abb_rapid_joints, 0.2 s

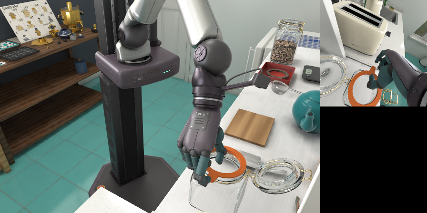R joints -3 40 -20 83 -16 29 75, 679 -156 142, 24 16 -96, 39 -92 -6, 27, tips 16 18 106, 16 76 108, 6 44 74, -10 40 66, -21 39 59. Torso joints 736. Base. Camera 929 -456 543, -70 47 -54, 55 83 0
MoveAbsJ [-3.4,40.2,-20.4,82.5,-15.6,29.2,75.5], vmax, fine, tool0;
g_MoveTo 26.8;
Set_thumb [15.9,18.1,106.3];
Set_index [16.1,75.9,107.8];
Set_middle [6.3,43.9,73.8];
Set_ring [-9.9,39.9,65.8];
Set_little [-21.3,38.9,59.5];
Set_torso [736.2];
Set_base [0.0,0.0,0.0];

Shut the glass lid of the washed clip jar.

MoveAbsJ [-3.1,38.4,-20.0,81.6,-15.3,31.7,74.2], vmax, fine, tool0;
g_MoveTo 27.3;
Set_thumb [15.8,18.2,106.3];
Set_index [16.3,76.3,107.8];
Set_middle [6.3,44.0,73.6];
Set_ring [-9.9,40.0,65.9];
Set_little [-21.1,39.0,58.6];
Set_base [0.0,-0.1,0.0];
